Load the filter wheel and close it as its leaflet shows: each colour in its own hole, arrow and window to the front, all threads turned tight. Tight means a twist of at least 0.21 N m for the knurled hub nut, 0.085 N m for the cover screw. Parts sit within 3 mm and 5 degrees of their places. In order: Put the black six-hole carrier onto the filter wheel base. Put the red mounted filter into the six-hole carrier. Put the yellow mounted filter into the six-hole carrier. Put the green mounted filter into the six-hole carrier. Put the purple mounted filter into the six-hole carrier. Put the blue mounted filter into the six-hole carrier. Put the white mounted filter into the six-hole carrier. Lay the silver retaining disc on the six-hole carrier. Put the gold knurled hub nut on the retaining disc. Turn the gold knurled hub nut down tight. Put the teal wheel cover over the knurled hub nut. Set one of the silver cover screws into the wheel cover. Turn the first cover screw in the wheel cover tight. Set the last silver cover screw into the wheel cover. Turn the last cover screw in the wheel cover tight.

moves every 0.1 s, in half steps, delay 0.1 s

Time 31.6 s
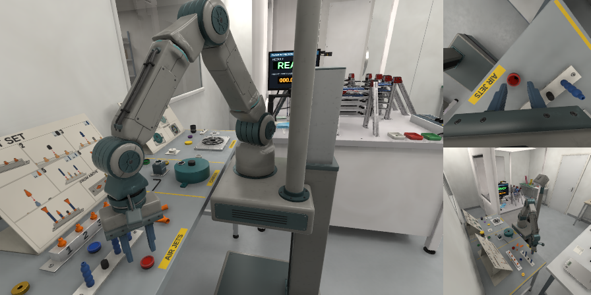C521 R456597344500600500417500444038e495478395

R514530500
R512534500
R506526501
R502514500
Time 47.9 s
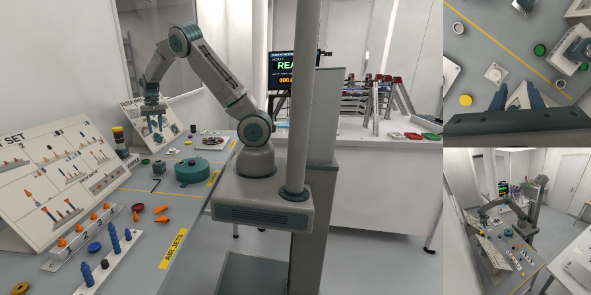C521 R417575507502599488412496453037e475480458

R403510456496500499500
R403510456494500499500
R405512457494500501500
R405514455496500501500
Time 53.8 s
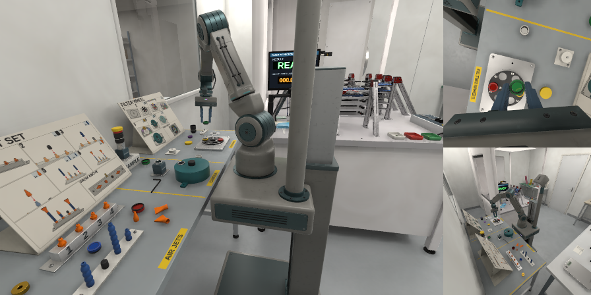C521 R482572533493598479401492493029e498471471

R564552565502510498500e483538566
R532562559502510498500
R504566545500508500500
R494560525
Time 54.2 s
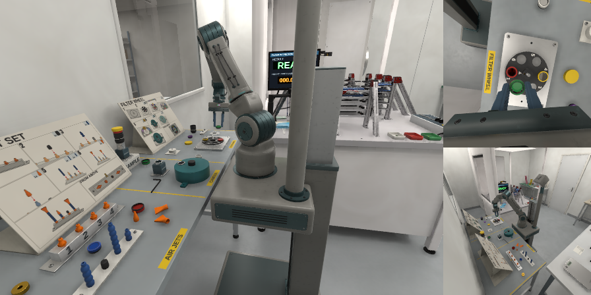C521 R495583546492598480400492501029e495478485

R497548510502502500500
R500526500502502500500
hold
hold
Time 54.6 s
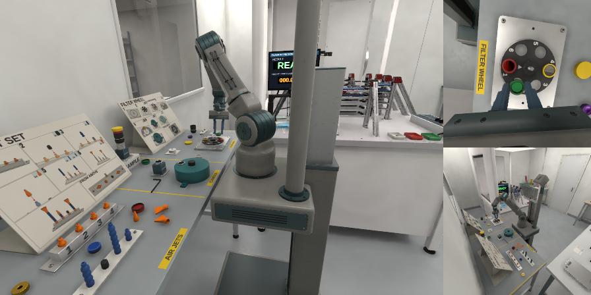C521 R494594550491598480400492503029e493484491

hold
hold
R498512500498500498500
R498524500499500496500
R498526500
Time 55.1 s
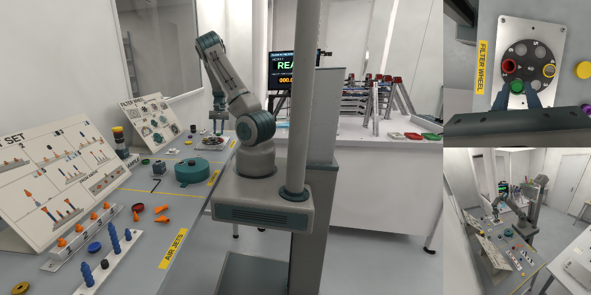C521 R494594550492598480400492503029e492485492

R500518500
R500508500
R500504500498500500500
hold
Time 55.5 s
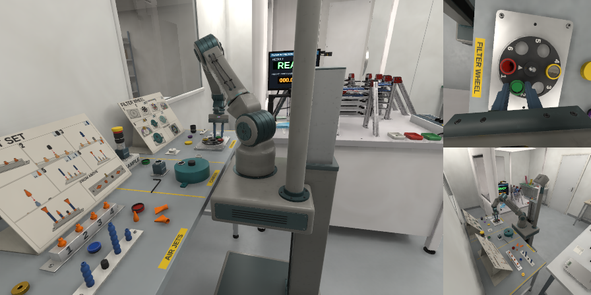C521 R494598550493598480400494503029e491487493

hold
R500498500500500500510
R500500500500500500505
R500500500
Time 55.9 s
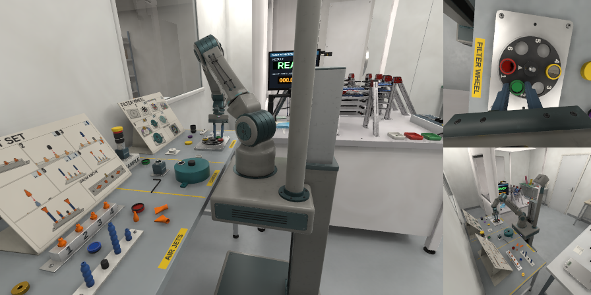C521 R494598550493598479400494503036e491487494

hold
R500496498
R500482498
R498470502500500500503
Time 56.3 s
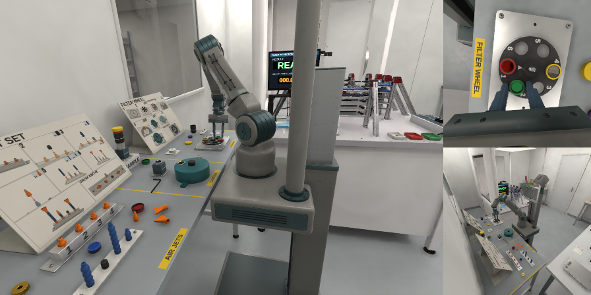C521 R494598550493598479400494503034e491487493

R483470510502498500500
R465478521504496499500
R441488534508494497500
R423494544511490495500
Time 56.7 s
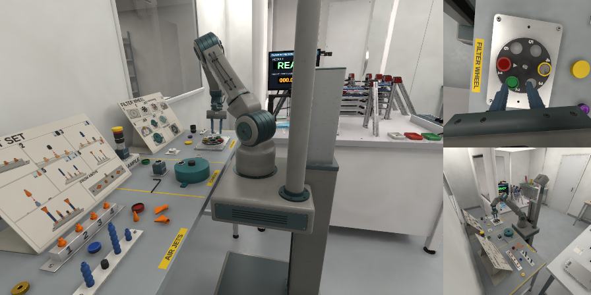C521 R490593552494598480400494502034e490486491

R415498549513488496500
R412502550512488498500
R412506550512488498500e456542508
R414508551512490498500e456546510
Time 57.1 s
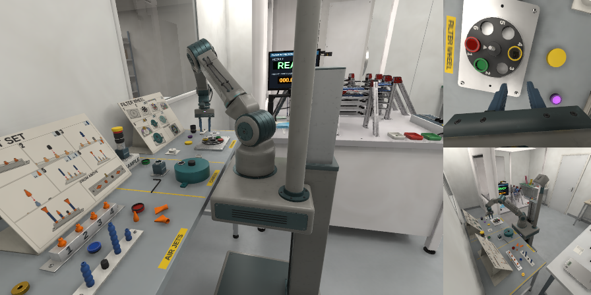C521 R470592563498599489400497492037e480494493

R415512547514490498500
R425516544512490500500
R443520532510490499500
R465520521
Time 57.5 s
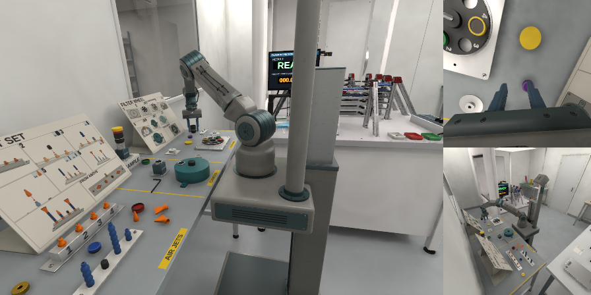C521 R453595573500600498401500485037e473504496

R483512510504498501500
hold
hold
hold
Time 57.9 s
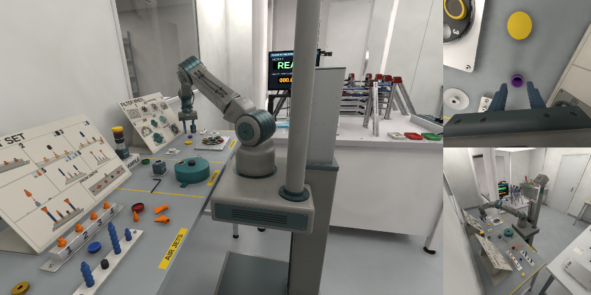C521 R450597575501600500401501483037e472506496

R500514500
R500530498
R500532498
R500524500
